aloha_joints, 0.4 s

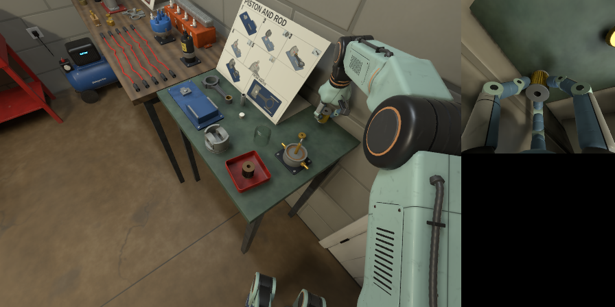R joints -9 47 51 -9 64 -71, 668 84 41, 16 -9 -98, 12 99 -7, 32, tips 0 -23 146, 21 12 147, -22 13 146. Torso joints 194. Base. Camera 44 233 580, 52 18 -83, 33 -94 0
[-0.165, 0.814, 0.893, -0.158, 1.117, -1.237, 0.23, 0.000, -0.023, 0.146, 0.021, 0.012, 0.147, -0.022, 0.013, 0.146, 0.194, 0.000, 0.000, 0.000]

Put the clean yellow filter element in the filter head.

[-0.170, 0.763, 0.875, -0.154, 1.183, -1.252, 0.12, 0.000, -0.013, 0.142, 0.008, 0.004, 0.141, -0.009, 0.005, 0.141, 0.194, 0.000, 0.000, 0.000]
